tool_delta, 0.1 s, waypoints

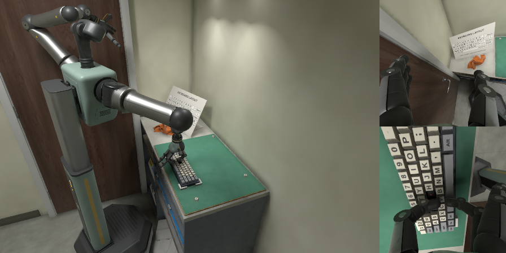R -66 821 1047, -5 100 -3, -93 -5 -37, 6, tips 0 -13 129, 23 98 133, 0 11 131, -23 99 132. L -467 197 1483, 45 64 62, 47 41 -78, 126, tips 0 76 145, 23 -74 147, 0 -74 147, -23 -74 147. Base. Camera 871, 1 48 88, 100 -2 0

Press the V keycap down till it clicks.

R500500500499500501494t500503500i500504496m500495500r500504496 L501500501500500499500 B499500500
